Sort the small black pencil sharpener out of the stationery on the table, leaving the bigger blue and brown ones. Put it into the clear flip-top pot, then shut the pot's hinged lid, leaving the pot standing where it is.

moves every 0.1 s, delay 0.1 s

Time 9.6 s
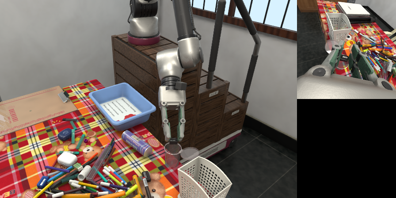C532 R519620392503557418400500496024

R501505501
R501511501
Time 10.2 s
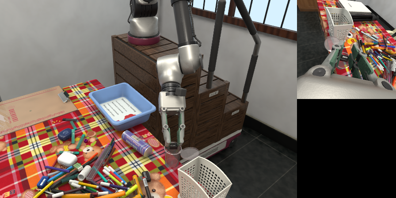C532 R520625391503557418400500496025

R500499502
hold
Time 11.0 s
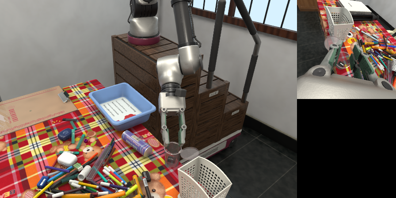C532 R520626391505559419400501495032

R509490492516489497500
R510492493518487498522
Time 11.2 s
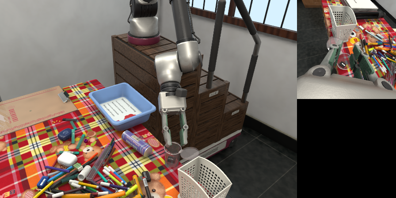C532 R522624389512567427401504488033

R510493493520486499500
R511495492520485500511
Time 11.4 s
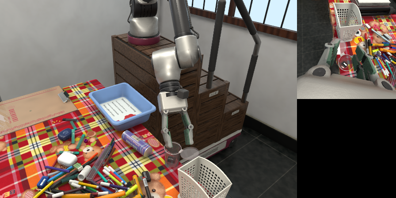C532 R524623388519576438402507479054

R510496493520486502500
R509498493519486503505
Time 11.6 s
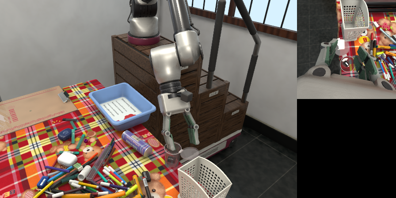C532 R526623386523584451405509471059

R510498492517486504500
R510499492516486505504
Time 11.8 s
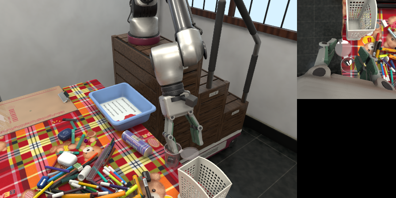C532 R528623385525590464408511463065

R510498492512488505500
R509498494508491504500
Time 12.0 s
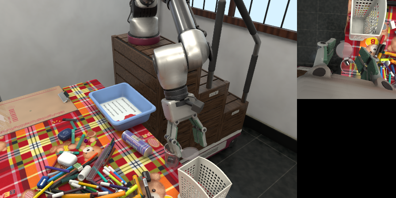C532 R529623383524594475411511456069

R506498497504496502500
hold
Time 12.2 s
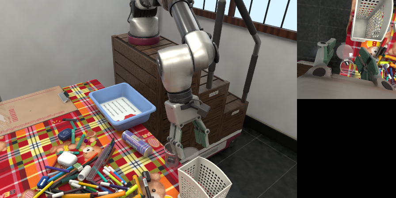C532 R531623382523595479412511453069

hold
R500499501
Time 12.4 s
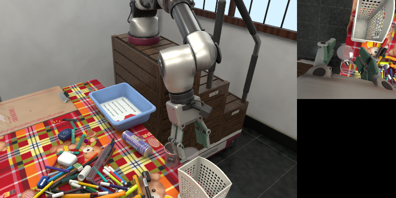C532 R531623382523595479412511453069

hold
hold
R501506501
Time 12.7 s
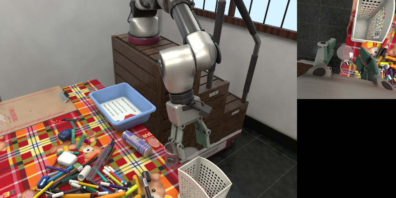C532 R531623382523595479412511453069

R503514500
R504517499
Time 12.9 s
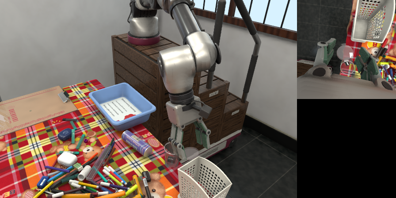C532 R531625382523595479412511453069

R503511499500500500481
R501505500
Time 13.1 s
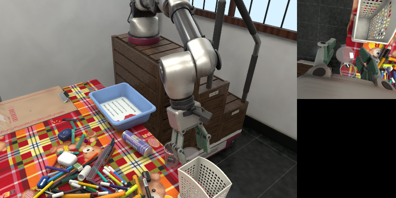C532 R532628381523595479412511453069

hold
hold
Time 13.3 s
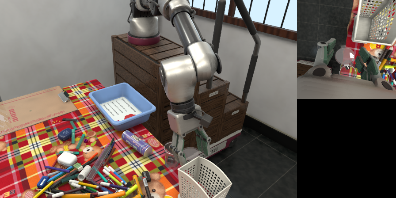C532 R532629381523595480412511453067

hold
hold
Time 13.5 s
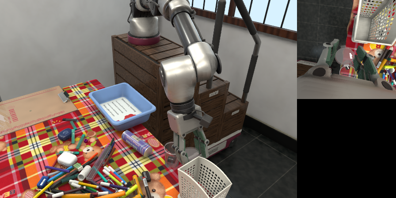C532 R532629381523595480412511453053

R500497501499500499500
R500496502496500494495
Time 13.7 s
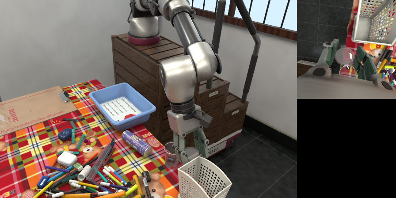C532 R532629381523595479412511453053

R498493503492500489500
R496492505487500484500
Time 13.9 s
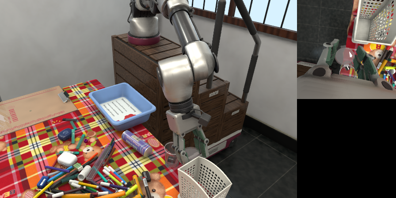C532 R532628381530592475413515452053

R495491506485500481500
R494491506485500480500
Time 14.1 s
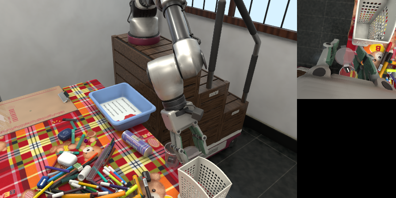C532 R531627382541585465416520450053

R494492506486500480500
R494493506487499481500
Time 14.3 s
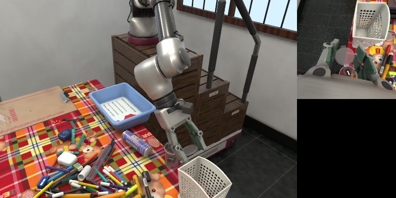C532 R530626383551575457419526448053

R493494506487499481500
R493495506486499481500
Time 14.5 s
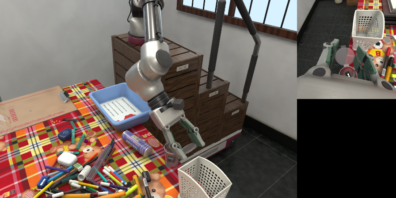C532 R529625384560564452422531445053

R493495507485500480500
R492496507484500479500
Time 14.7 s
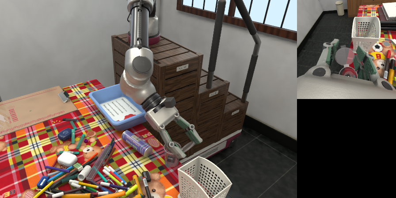C532 R528624385567550446427535442053

R492496507484500479500
R492497506486500481500
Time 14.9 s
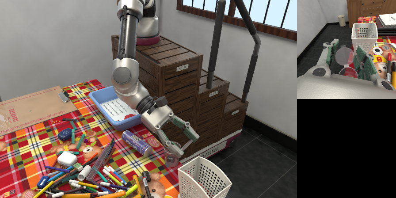C532 R526623386573533441432539438053

R493498505488500485515
R496499504493499491500
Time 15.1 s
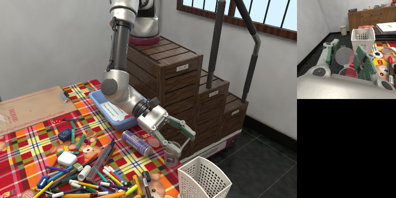C532 R525623386576520438436541435053

R498499503497499496500
hold
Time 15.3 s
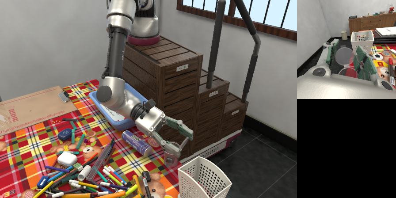C532 R524623387577516439438542433063

hold
hold
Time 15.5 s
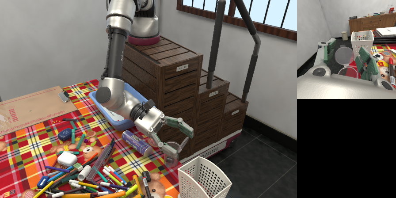C532 R524623387577516439438542433068

R502497500500499501500
R508489496500494507500
R515481491501489514500
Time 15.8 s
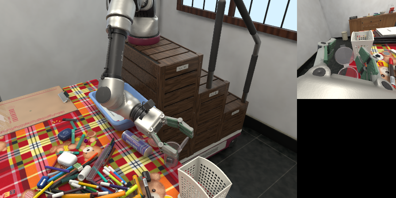C532 R524623387578517439439541432068

R519475488502486521500
R520478488503486525460
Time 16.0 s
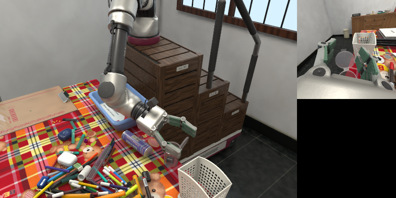C532 R528619384581526447441535427068

R516483490504489528460
R513491494505493529460
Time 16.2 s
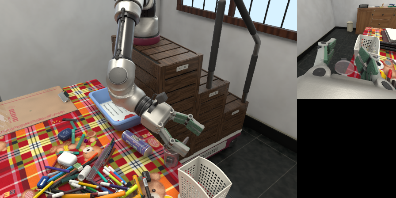C532 R531615382580541455443526422068

R509497498505496530500
R506502500505498530500
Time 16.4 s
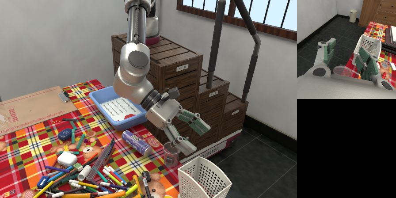C532 R534614381572557460442517420068

R504504500503500526500
R503503501501501520500
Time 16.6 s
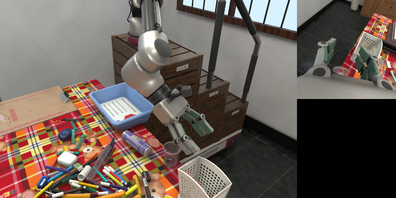C532 R534615380559572463441508420068

R502502502500501512500
R501500502500501505460
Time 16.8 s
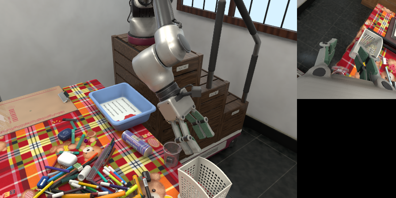C532 R535615380550578463440501420042

R501500502500500501477
R501499502500500500500
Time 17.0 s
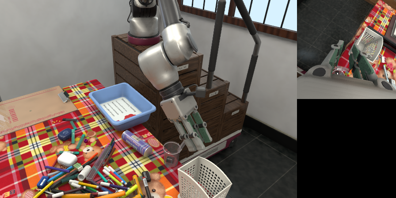C532 R535616380548579463439500421028

hold
hold
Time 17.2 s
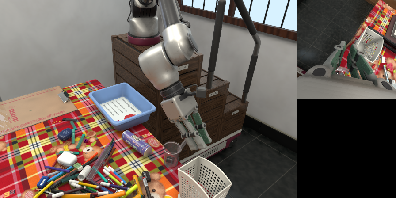C532 R535616380548579463439500420003

hold
R495496507
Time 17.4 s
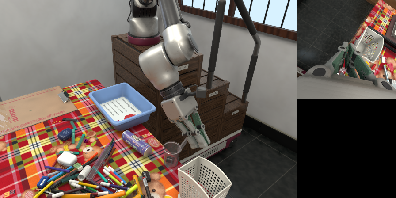C532 R535616380548579463439500421004

R490495512
R485493514
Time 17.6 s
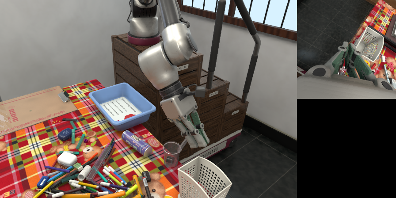C532 R533615382548579463439500421004

R483495514500500499500
R480496515498500497500
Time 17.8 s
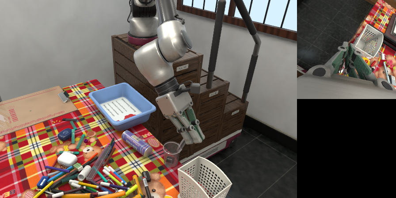C532 R530615385549579463439500421004

R477499517496500495500
R476504518495500494500
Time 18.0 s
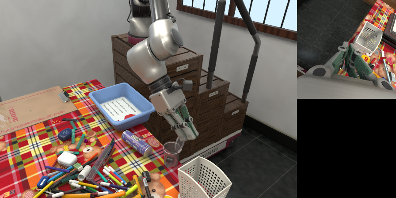C532 R526615388551576460439500421004

R476511518494500492500
R480519515494500492500
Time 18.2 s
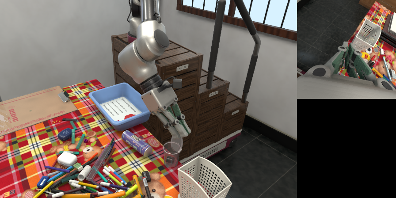C532 R521617391555572457439500421004

R485523511495499494500
R493523507498499496500
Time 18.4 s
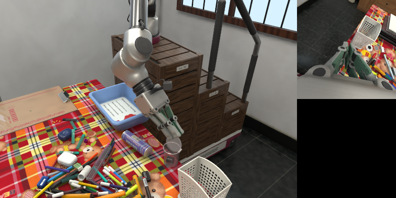C532 R518622393558568455439499421004

R498518503
R500514501
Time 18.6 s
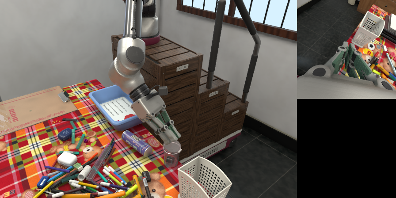C532 R517626394560566455439500421003

R501512501500500500497
R502515501
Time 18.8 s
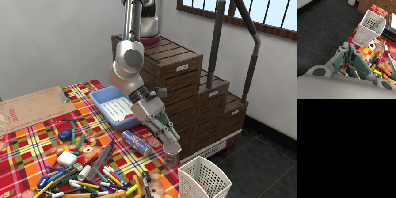C532 R516626394560566454439500421000

R502516500
R502517501501500501500
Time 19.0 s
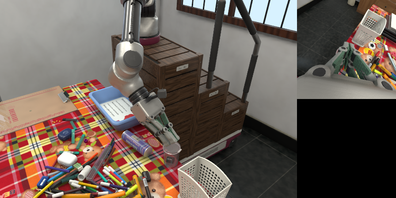C532 R517626394560566454439500420000

hold
hold
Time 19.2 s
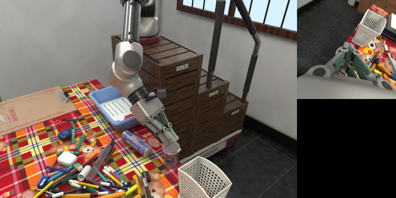C532 R517627393560566454439500420000

hold
hold
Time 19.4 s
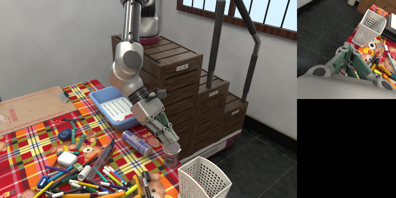C532 R516627393560566454439500420000

hold
hold
hold
